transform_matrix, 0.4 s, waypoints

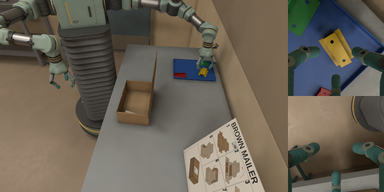R 443 -139 141, 0 0 -100, -45 90 0, 64, tips 0 -40 147, 34 20 146, -34 20 147. L 387 735 59, 5 7 -100, 67 74 8, 61, tips 0 39 147, 34 -19 147, -33 -19 146. Base. Camera 1266 93 802, -68 17 -72, 24 97 0
right matrix: -0.895 -0.445 0.000 0.443 -0.445 0.895 -0.004 -0.139 0.002 -0.004 -1.000 0.141; gripper: 0.064; thumb: 0.000 -0.040 0.147; index: 0.034 0.020 0.146; middle: -0.034 0.020 0.147
left matrix: -0.738 0.673 0.049 0.387 0.674 0.735 0.070 0.735 0.011 0.084 -0.996 0.059; gripper: 0.061; thumb: 0.000 0.039 0.147; index: 0.034 -0.019 0.147; middle: -0.033 -0.019 0.146
base: 0.000 0.000 0.000

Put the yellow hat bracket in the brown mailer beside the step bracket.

right matrix: -0.896 -0.445 0.001 0.443 -0.445 0.896 -0.004 -0.139 0.001 -0.004 -1.000 0.141; index: 0.035 0.020 0.147
left matrix: -0.740 0.671 0.047 0.387 0.673 0.737 0.069 0.736 0.012 0.083 -0.996 0.021; gripper: 0.062
